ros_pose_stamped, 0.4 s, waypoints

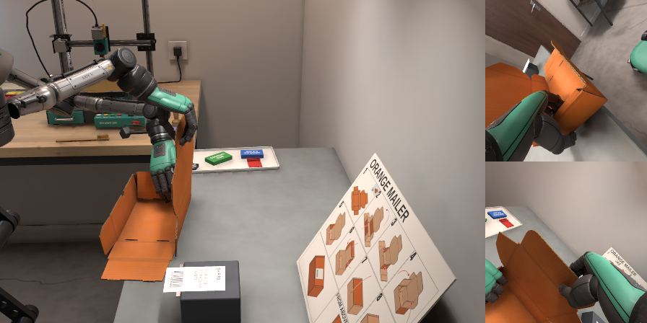R 598 -41 1096, 11 -1 -99, 98 17 11, 0, tips 15 39 122, 19 52 124, 4 48 123, -11 46 119, -27 61 108. L 550 101 883, 31 -1 -95, 12 99 3, 38, tips 15 -22 124, 21 -76 125, 4 -75 125, -12 -73 122, -27 -74 109. Base. Camera 691 -1222 1571, 4 91 -41, 100 -4 -1
right_pose: {position: {x: 0.5983, y: -0.0412, z: 1.0964}, orientation: {x: 0.645, y: 0.762, z: 0.031, w: 0.046}}
right_gripper: {position: 0.0000}
right_thumb: {thumb_x: 0.0154, thumb_y: 0.0393, thumb_z: 0.1222}
right_index: {index_x: 0.0192, index_y: 0.0524, index_z: 0.1242}
right_middle: {middle_x: 0.0040, middle_y: 0.0485, middle_z: 0.1231}
right_ring: {ring_x: -0.0114, ring_y: 0.0457, ring_z: 0.1190}
right_little: {little_x: -0.0271, little_y: 0.0610, little_z: 0.1084}
left_pose: {position: {x: 0.5497, y: 0.1008, z: 0.8830}, orientation: {x: 0.064, y: 0.986, z: 0.007, w: 0.156}}
left_gripper: {position: 0.0383}
left_thumb: {thumb_x: 0.0145, thumb_y: -0.0221, thumb_z: 0.1236}
left_index: {index_x: 0.0212, index_y: -0.0762, index_z: 0.1249}
left_middle: {middle_x: 0.0038, middle_y: -0.0747, middle_z: 0.1254}
left_ring: {ring_x: -0.0123, ring_y: -0.0731, ring_z: 0.1216}
left_little: {little_x: -0.0275, little_y: -0.0744, little_z: 0.1091}
base: {forward: 0.0000, left: 0.0000, turn_left: 0.000}

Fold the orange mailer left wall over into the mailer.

right_pose: {position: {x: 0.5981, y: -0.0426, z: 1.0900}, orientation: {x: 0.646, y: 0.762, z: 0.028, w: 0.044}}
right_thumb: {thumb_x: 0.0138, thumb_y: 0.0642, thumb_z: 0.1103}
right_index: {index_x: 0.0194, index_y: 0.0351, index_z: 0.1154}
right_middle: {middle_x: 0.0053, middle_y: 0.0354, middle_z: 0.1152}
right_ring: {ring_x: -0.0111, ring_y: 0.0433, ring_z: 0.1175}
right_little: {little_x: -0.0269, little_y: 0.0617, little_z: 0.1089}
left_pose: {position: {x: 0.5502, y: 0.1011, z: 0.8801}, orientation: {x: 0.064, y: 0.986, z: 0.008, w: 0.155}}
left_gripper: {position: 0.0369}
left_thumb: {thumb_x: 0.0149, thumb_y: -0.0215, thumb_z: 0.1243}
left_index: {index_x: 0.0212, index_y: -0.0721, index_z: 0.1257}
left_middle: {middle_x: 0.0038, middle_y: -0.0737, middle_z: 0.1254}
left_ring: {ring_x: -0.0123, ring_y: -0.0736, ring_z: 0.1214}
left_little: {little_x: -0.0275, little_y: -0.0748, little_z: 0.1091}
base: {forward: -0.0001, left: 0.0000, turn_left: 0.000}
